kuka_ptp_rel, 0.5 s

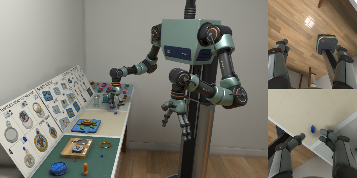R joints -19 35 111 33 -89 88, 326 -373 65, 0 0 -100, 24 -97 0, 39, tips 0 -28 145, 12 28 146, -12 27 147. L joints 3 30 115 34 -115 104, 408 343 188, 0 0 -100, 0 -100 0, 126, tips 0 75 145, 12 -74 147, -12 -74 147. Torso joints 839. Base. Camera 1060 1041 615, -51 -82 -26, -85 52 4

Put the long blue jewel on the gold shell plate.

R: PTP_REL {A1 -1.00, A2 -0.34, A3 -1.12, A4 -0.56, A5 2.18, A6 -3.57}
R: GRIP(38.4)
L: PTP_REL {A1 -0.15, A2 0.06, A3 0.28, A4 0.05, A5 -0.03, A6 0.16}
